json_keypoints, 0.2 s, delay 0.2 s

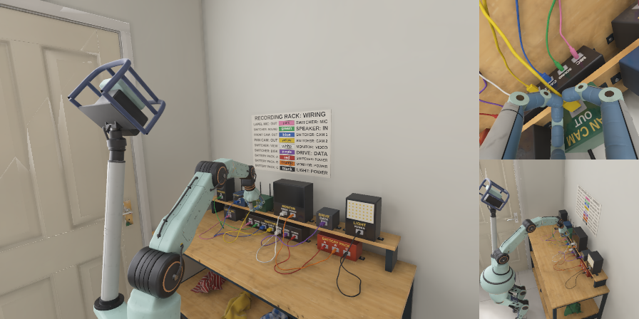R 668 216 137, 34 9 -94, 87 35 35, 3, tips 0 -2 132, 15 5 132, -10 3 131. Base. Camera -325 -626 628, 72 68 -15, 68 -73 -5
{"arm": {"points": [626.6, 205.7, 249.6, 657.5, 212.3, 133.2, 677.9, 220.4, 141.5], "thumb": [0.0, -2.4, 131.7], "index": [15.3, 4.8, 132.4], "middle": [-10.4, 2.7, 130.7]}, "base": [0.0, 0.0, 0.000]}

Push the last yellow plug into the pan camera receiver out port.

{"arm": {"points": [626.2, 205.2, 250.8, 663.5, 212.7, 136.5, 680.6, 219.6, 144.3], "thumb": [0.0, 5.6, 126.7], "index": [0.4, 0.2, 123.4], "middle": [0.7, -0.6, 123.6]}, "base": [0.1, 0.0, 0.000]}
